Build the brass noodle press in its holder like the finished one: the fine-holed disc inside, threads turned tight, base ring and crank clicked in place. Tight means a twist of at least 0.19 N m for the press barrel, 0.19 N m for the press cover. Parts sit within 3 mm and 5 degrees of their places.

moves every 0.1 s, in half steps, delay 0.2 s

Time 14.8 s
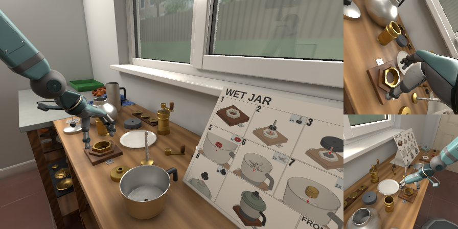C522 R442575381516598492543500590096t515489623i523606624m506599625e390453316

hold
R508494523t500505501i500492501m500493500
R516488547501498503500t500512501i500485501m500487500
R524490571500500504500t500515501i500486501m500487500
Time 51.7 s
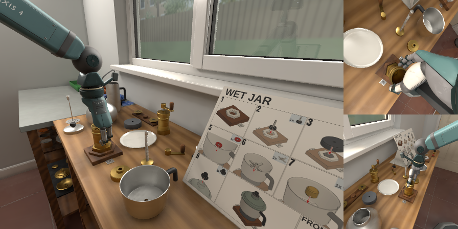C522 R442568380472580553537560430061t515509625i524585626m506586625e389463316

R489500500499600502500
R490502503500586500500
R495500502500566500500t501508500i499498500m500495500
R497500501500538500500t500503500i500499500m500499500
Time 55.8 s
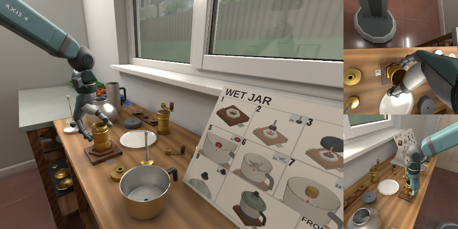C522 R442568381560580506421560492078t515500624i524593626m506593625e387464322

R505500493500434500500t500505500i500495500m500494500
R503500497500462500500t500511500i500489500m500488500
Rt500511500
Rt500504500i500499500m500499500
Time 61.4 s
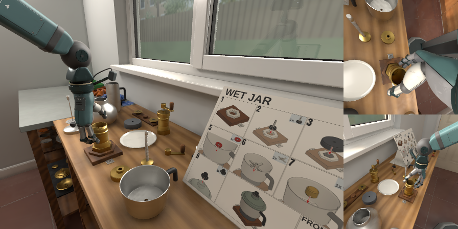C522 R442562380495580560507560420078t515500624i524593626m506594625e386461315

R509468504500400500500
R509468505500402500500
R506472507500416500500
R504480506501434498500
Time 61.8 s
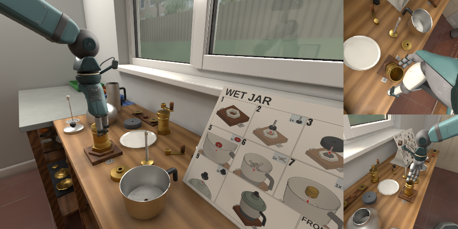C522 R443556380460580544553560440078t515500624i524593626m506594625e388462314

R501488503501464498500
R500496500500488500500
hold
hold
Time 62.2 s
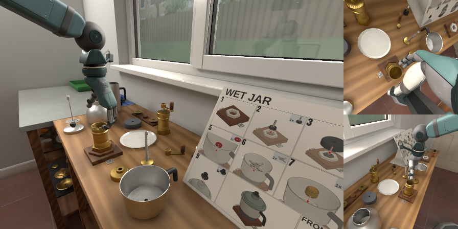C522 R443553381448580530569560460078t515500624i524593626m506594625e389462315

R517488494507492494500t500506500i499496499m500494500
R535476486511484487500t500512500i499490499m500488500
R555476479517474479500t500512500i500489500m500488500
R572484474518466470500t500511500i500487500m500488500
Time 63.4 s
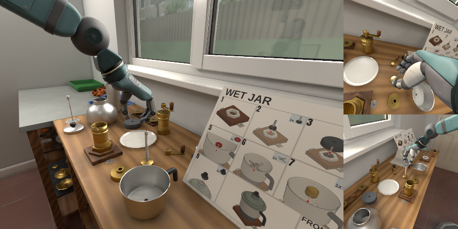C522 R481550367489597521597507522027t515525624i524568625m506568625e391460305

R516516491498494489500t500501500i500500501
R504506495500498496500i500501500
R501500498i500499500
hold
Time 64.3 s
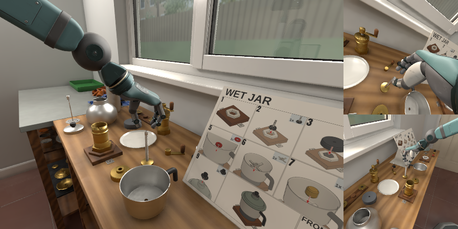C522 R484556365495598520597500526026t515526625i524567626m506567625e395461306

R500520500
R500506500
hold
Rt500505500i500494500m500495500
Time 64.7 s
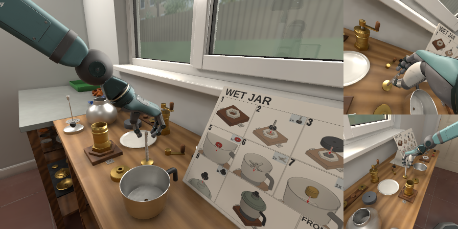C522 R484562366495598520597500526026t515526625i524567626m506567625e397463307

hold
Rt500505500i500494500m500495500
Rt500505500i500494500m500495500
Rt500505500i500494500m500495500
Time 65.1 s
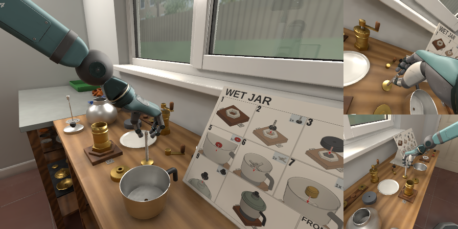C522 R484562366495598520597500526016t515531625i524561626m506563625e397463307

Rt500505500i500494500m500495500
Rt500505500i500494500m500495500
Rt500505500i500494500m500495500
Rt500500499i500498499m500495500
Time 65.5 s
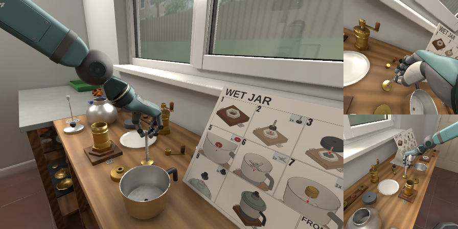C522 R484561366495598520597500526005t515536625i524555626m506557625e397463307

R500502500i499499499m500495500
Rt500506498i499496498m500499499
Rt501510498
Rm500501499
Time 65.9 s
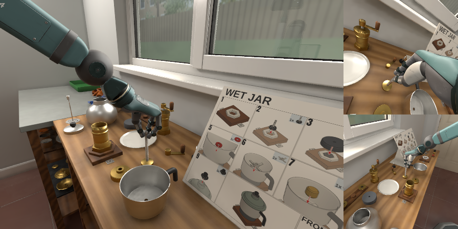C522 R484562366495598520597500526002t515534624i523550626m506552625e397463307

hold
Rt502508498
hold
hold
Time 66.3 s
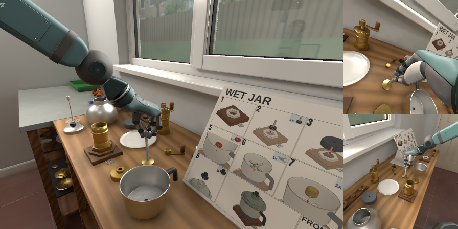C522 R484561366495598520597500526001t514536625i524550626m506554625e397463307

R500482500t502510497m500498499
R500460500t502511497
R500440500t502510497
R497428501t503509498i500501500
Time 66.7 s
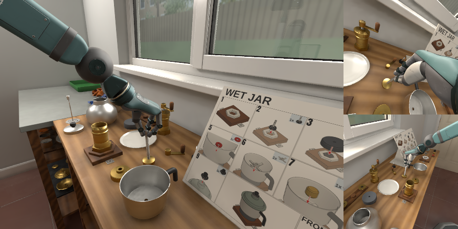C522 R484558366495598520597500526000t514537625i524549625m506555625e395462306

R495416502t503509497m500496498
R485410505500498500500t503510497i500500499
R467412513500494500500
R447424520500492500500
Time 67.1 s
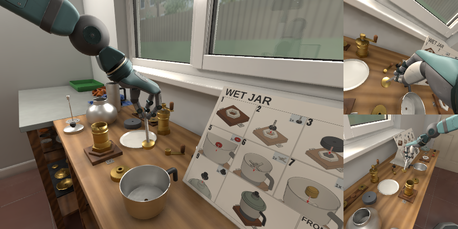C522 R483541366495598520596500526000t514537625i524549625m506555625e388458302

R429442528500488500500m499495498
R417462532500486500500
R409480536500484500500
R409488536499484502500
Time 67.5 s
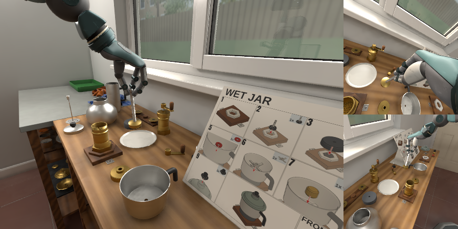C522 R469528371493598520594500534000t515537625i524549625m506555625e378454298

R416496534499484502500
R426500531500486500500
R439506526500488500500
R452510520500490500500
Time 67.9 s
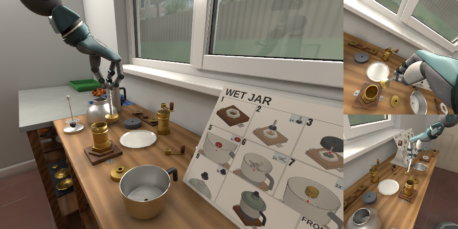C522 R451527377491598519589500545000t515538625i524549625m506555625e369452294

R469516514
R482516508500496500500
R492510505
R497502503
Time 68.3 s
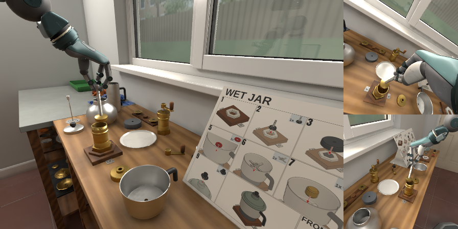C522 R444530380490598518587500550000t515538625i524549625m506555625e368452293

hold
hold
R498500495501502503500
R497504490
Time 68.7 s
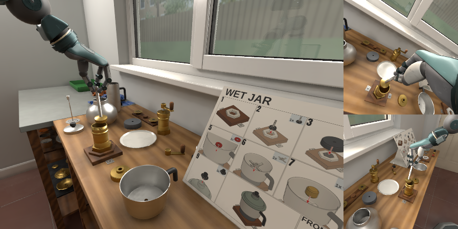C522 R444531380490598518586500550000t515538625i524549625m506555625e368452293

R498506489500502500500
R498508489
R499510491
R500512494t501510497i500501500m500495497
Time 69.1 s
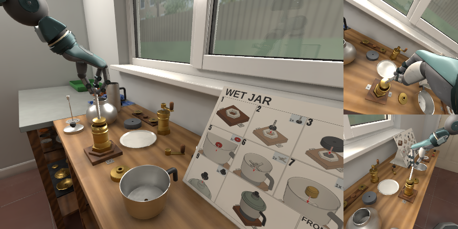C522 R443532378490598518587500549000t515538625i524549625m506555625e367452292

R501512496
R500512500
hold
hold
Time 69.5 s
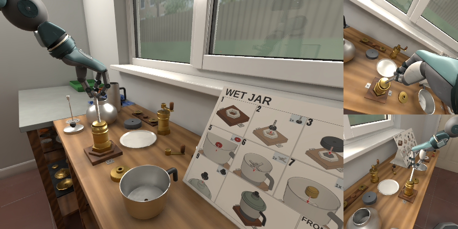C522 R443535378490598518587500549000t515538624i524549625m506555625e367452293

R500498500
hold
R500502500
R499516504498496499500
R497534507494490498500
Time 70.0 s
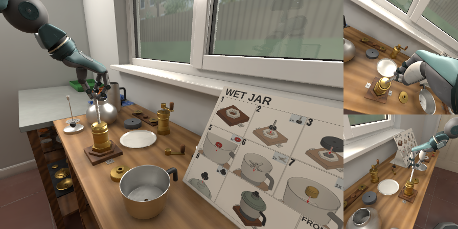C522 R444536378490598518587500549000t515538624i524549625m506555625e368452293

R496548511493486495500
R494556510491484495500
R494556510491482495500
R493554512491484495500
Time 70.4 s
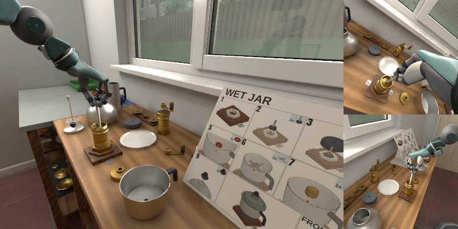C522 R443547379491599511581501558000t515538624i524549625m506555625e371453297

R494546510493486495500
R495534507495490496500t500507498
R497518503496494499500t500502499m500498499
Rt500499500m500501500
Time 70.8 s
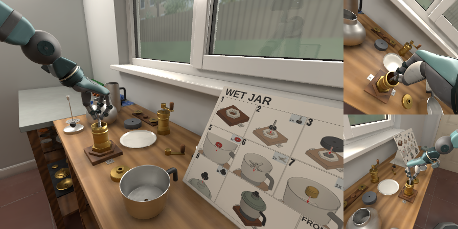C522 R442556381494600505576501565000t515538625i524549625m506555625e376454302

Rt500497500i500504501m500504500
Rt500496500i501509502m500506500
Rt501490499i501515500m500512500
Rt501493500i501521500m500509501
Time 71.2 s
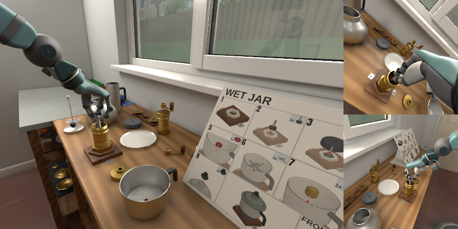C522 R442556381494600505575502566004t514535625i523549625m506558625e376455303

Rt500497500i500516498m501503500
Ri500507499
Rt500501500i500499500
hold
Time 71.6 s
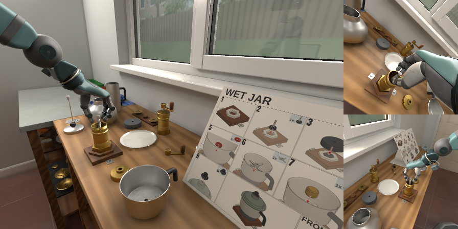C522 R442556381494600505575502566022t515529625i524567625m507565625e376455303

hold
R500488500t500487500i500512500m500513500
R500478500t500476500i500523500m500524500
R500472500
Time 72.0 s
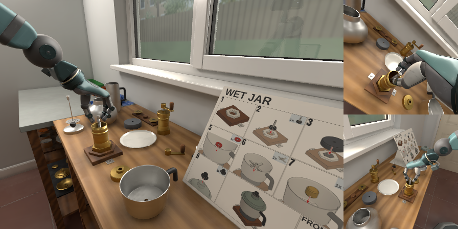C522 R442554381494600505575502566032t515523625i524571625m507571625e376454303

R503476497502502501500
R515494482506512502500i500504500
R530516462509524504500
R545538445512534507500
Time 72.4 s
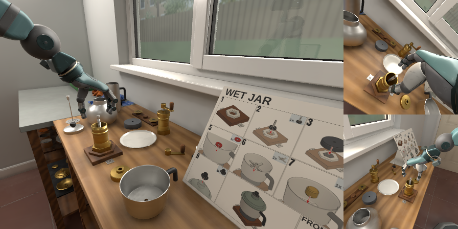C522 R444552379493599508579501561067t515505624i524588625m507588625e374454300

R555552431514540508500
R559558426517544506500
R560560422518546505500
R559560426518542505500
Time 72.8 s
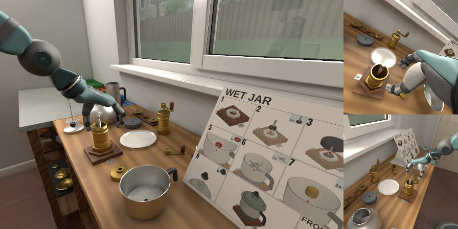C522 R453561367492598520592500538068t515505624i524588625m507588625e379455300

R552560432516538504500
R540552447512528502500
R527542463508518501500
R514524480504510500500
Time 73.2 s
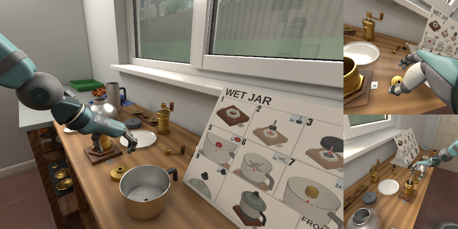C522 R464573355496594533599500512068t515505624i524588625m507588625e388458302

hold
hold
hold
hold
